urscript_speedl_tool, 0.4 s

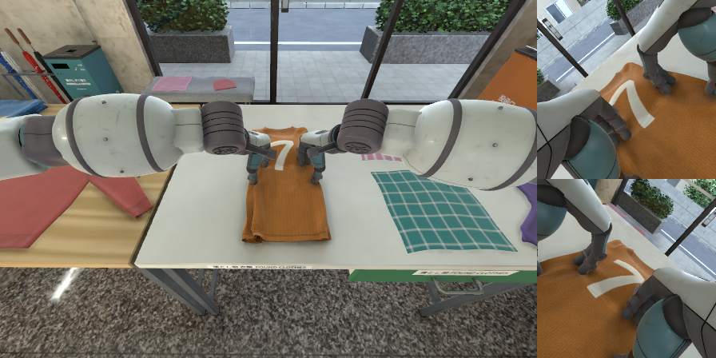R 125 452 448, -1 100 1, -31 -1 95, 55, tips 21 20 153, 30 95 155, 6 96 154. L -30 452 443, 0 100 1, -31 1 -95, 55, tips 21 -20 153, 30 -96 155, 6 -96 155. Base. Head 0 48. Camera 1275, 0 74 67, 100 0 0

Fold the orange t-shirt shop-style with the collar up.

speedl(in_tool([-0.001, 0.005, 0.000, 0.00, 0.00, 0.00]), a=5) # right
rq_move(159) # right
set_thumb([0.000, 0.013, 0.000]) # right
set_index([0.003, -0.019, -0.003]) # right
set_middle([0.000, -0.013, 0.000]) # right
speedl(in_tool([-0.002, -0.005, 0.001, 0.00, 0.00, 0.00]), a=5) # left
rq_move(156) # left
set_thumb([-0.001, -0.012, 0.000]) # left
set_index([0.000, 0.008, 0.000]) # left
set_middle([0.001, 0.014, 0.001]) # left
set_base([0.000, 0.000, 0.000])
set_head([0.00, 0.00])
